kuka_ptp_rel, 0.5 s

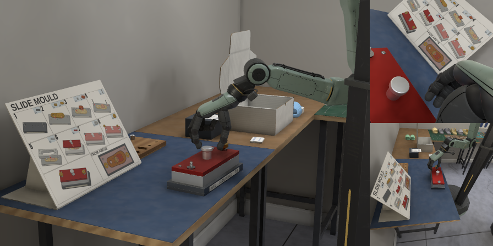R joints -67 -16 122 -6 -65 9, 233 372 89, 3 6 -100, 51 86 7, 44, tips 24 24 149, 31 88 150, 8 88 150, -13 48 80. Torso joints 760. Base. Camera -1151 1148 545, 87 -43 -24, -45 -89 0

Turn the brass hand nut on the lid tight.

PTP_REL {A1 6.00, A2 -2.85, A3 2.02, A4 4.26, A5 1.13, A6 -6.38}
GRIP(43.1)
SET_thumb({thumb_x -4.1, thumb_y -2.0, thumb_z 0.2})
